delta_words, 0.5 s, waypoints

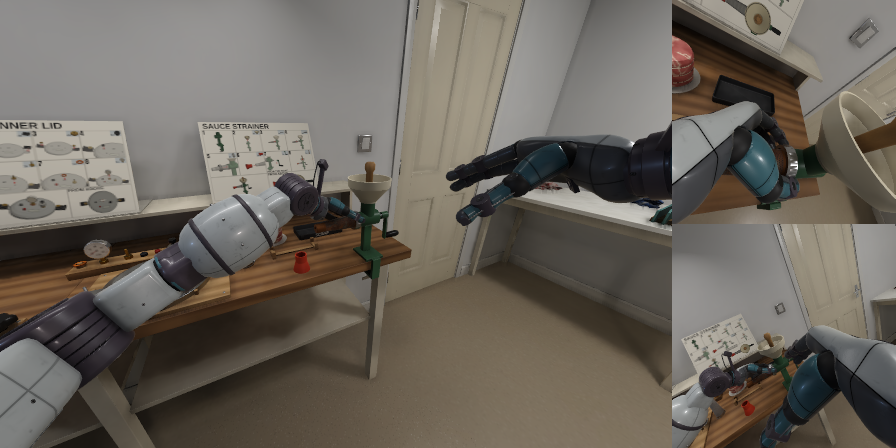R 204 95 350, -75 55 36, 32 -16 93, 119, tips 21 -13 152, 30 130 154, 6 130 155. L 56 272 678, 86 47 20, 39 -35 -85, 52, tips 23 -20 153, 31 -92 154, 5 -91 154. Base. Head -4 23. Camera 1265, 0 39 92, 100 0 0

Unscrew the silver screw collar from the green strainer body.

R away 1 L left 1 down 4 away 2 tipnear 34 tipright 15 close 14t501480497i499512498m500506498 B500500500
